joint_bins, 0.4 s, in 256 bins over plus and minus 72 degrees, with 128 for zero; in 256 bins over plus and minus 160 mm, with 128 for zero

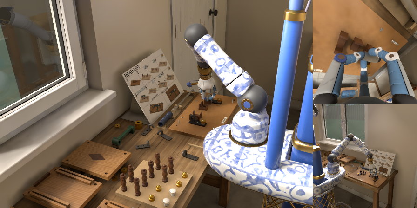R joints 8 48 -49 110 48 32 6, 371 -377 60, 1 -26 -97, 0 -97 26, 15, tips 0 -9 144, 18 8 146, -16 5 146. Torso joints 518. Base. Camera -153 1141 893, 43 -77 -47, -88 -46 -5

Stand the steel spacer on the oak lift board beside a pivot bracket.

129 129 128 127 128 128 128 0 128 128 128 128 128 128 128 128 128 128 128 128 128
